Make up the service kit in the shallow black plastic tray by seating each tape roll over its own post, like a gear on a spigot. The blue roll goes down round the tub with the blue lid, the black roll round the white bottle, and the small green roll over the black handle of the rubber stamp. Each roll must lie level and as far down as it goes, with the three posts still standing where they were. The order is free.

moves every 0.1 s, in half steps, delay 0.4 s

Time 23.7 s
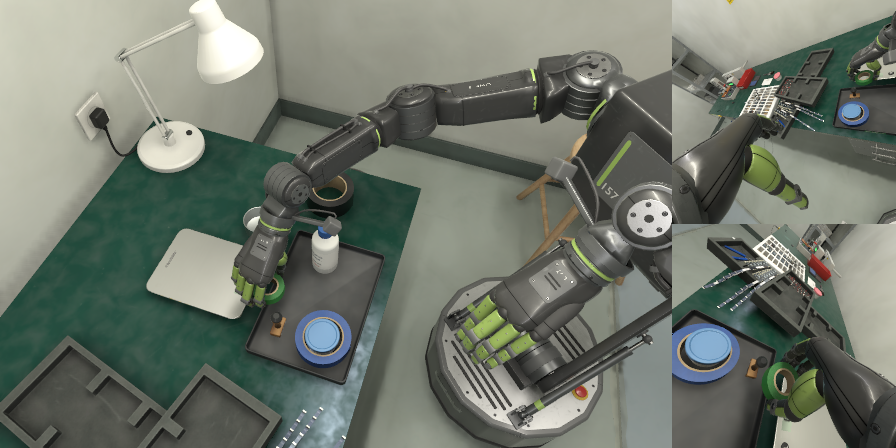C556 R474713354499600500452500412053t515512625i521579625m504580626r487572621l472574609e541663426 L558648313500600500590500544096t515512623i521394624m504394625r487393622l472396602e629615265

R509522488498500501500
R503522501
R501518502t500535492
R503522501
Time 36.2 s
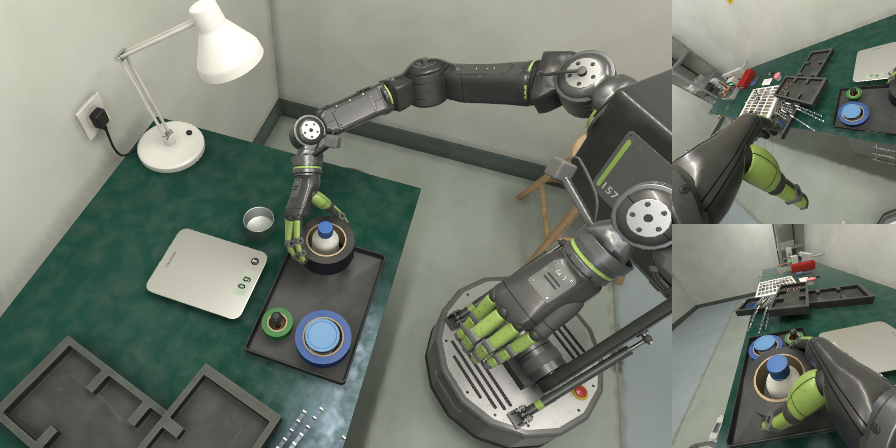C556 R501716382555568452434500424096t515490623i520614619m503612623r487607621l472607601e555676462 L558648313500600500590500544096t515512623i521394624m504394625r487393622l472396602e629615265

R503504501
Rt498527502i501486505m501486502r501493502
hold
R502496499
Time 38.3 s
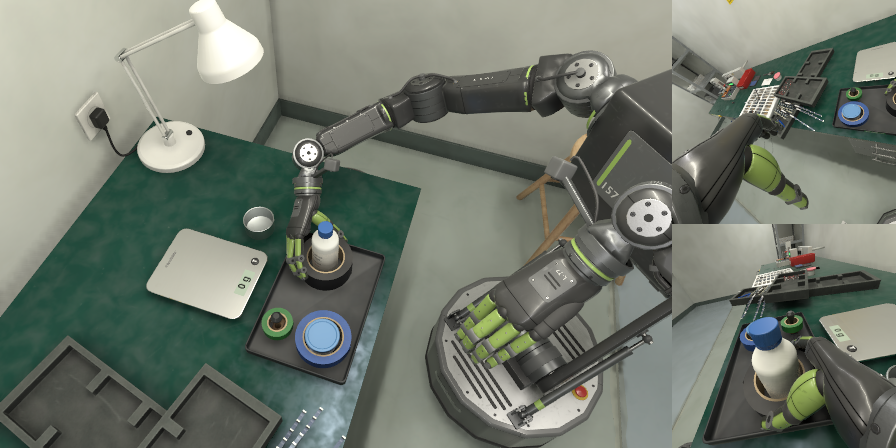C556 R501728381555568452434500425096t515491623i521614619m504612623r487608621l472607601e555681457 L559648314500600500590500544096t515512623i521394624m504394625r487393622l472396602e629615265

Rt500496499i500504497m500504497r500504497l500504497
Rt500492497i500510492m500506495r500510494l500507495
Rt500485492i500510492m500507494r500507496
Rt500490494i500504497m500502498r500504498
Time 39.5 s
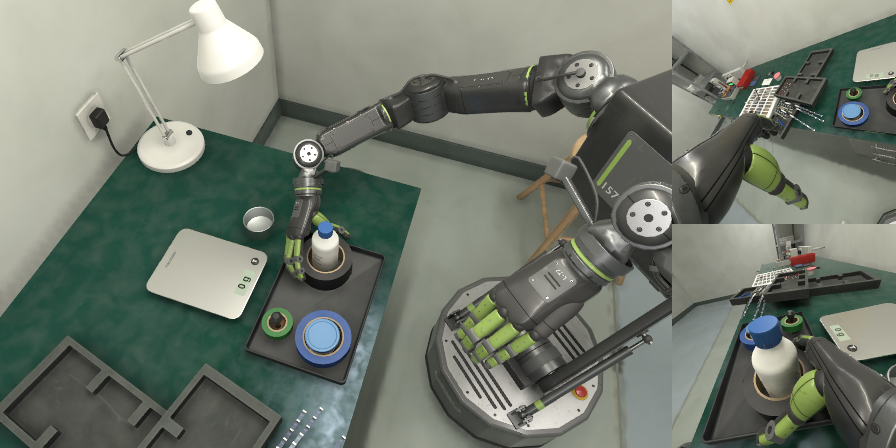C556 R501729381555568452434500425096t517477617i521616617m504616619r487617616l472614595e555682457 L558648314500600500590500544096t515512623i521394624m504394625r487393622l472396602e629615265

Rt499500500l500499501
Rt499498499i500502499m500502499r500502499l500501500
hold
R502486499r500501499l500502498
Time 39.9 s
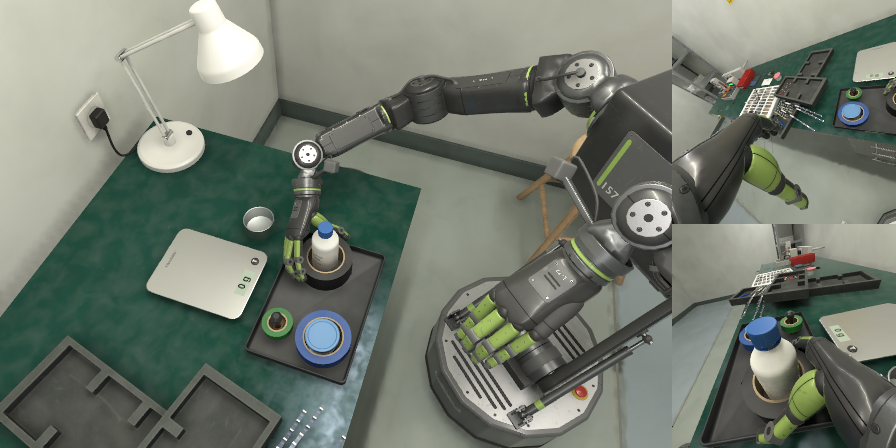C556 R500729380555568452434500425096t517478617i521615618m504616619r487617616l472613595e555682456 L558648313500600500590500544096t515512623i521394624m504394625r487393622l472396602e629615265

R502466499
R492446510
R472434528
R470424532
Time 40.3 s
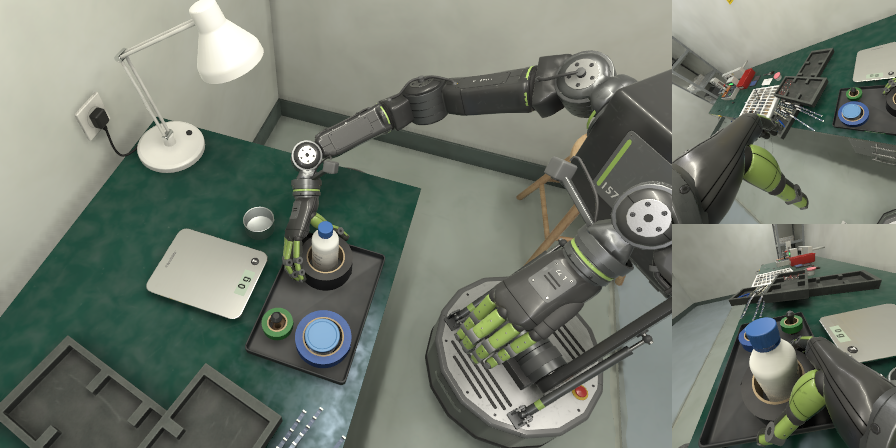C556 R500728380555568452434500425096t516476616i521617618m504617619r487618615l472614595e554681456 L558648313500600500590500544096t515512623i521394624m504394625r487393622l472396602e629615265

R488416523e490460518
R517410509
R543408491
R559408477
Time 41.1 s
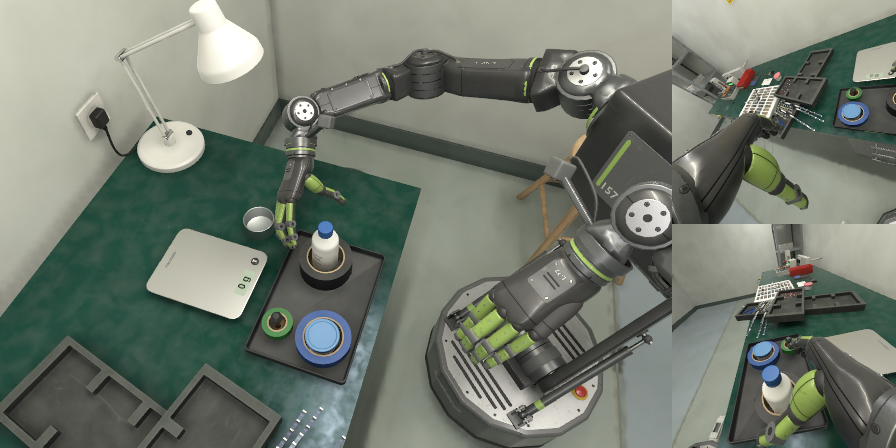C556 R502696384555569452434500425096t516476616i521617618m504618619r487618615l472615594e555668467 L558648314500600500590500544096t515512623i521394624m504394625r487393622l472396602e629615265

R528458488e500480507
R519476493
R510486497
R507492496
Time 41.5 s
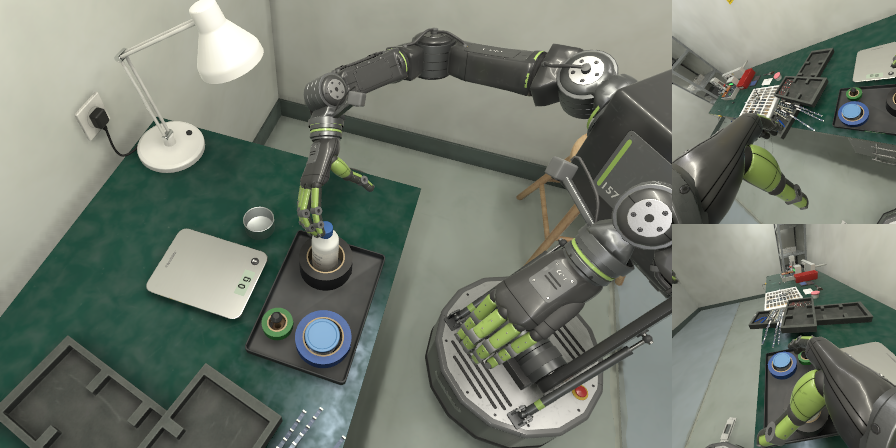C556 R512682380554569453434500425096t516476616i521617618m504618619r487618615l472615594e557663473 L558648313500600500590500544096t515512623i521394624m504394625r487393622l472396602e629615265

hold
hold
hold
R503498501
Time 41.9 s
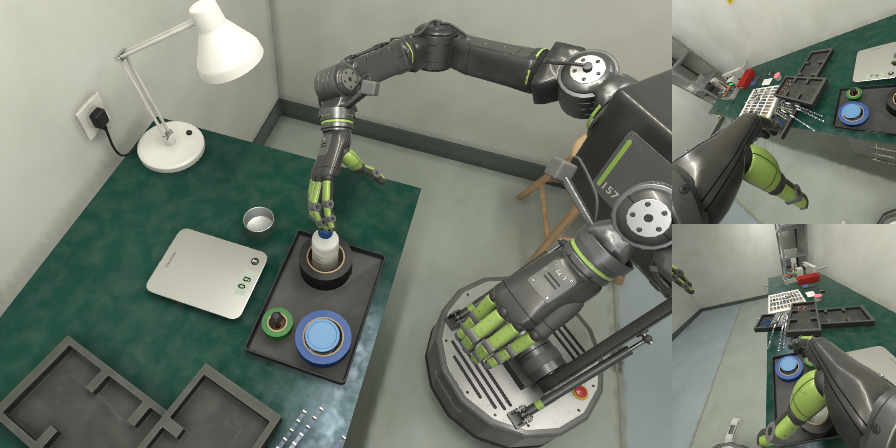C556 R515677379555569452434500425096t516476616i521617618m504618619r487618615l472615594e557661474 L558648314500600500590500544096t515512623i521394624m504394625r487393622l472396602e629615265

hold
hold
hold
hold
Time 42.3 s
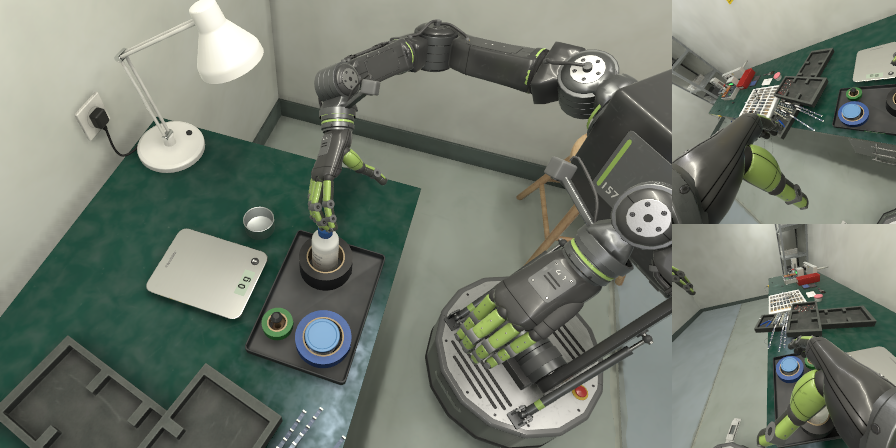C556 R515677379555569452434500425096t516476616i521617618m504618619r487618615l472615594e557661474 L558648314500600500590500544096t515512623i521394624m504394625r487393622l472396602e629615265

hold
hold
hold
hold
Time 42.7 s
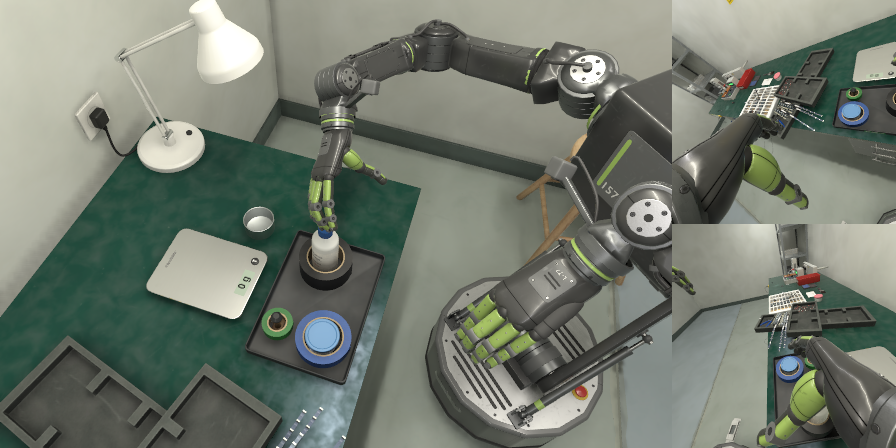C556 R515677379555569452434500425096t516476616i521617618m504618619r487618615l472615594e557661474 L558648313500600500590500544096t515512623i521394624m504394625r487393622l472396602e629615265

done
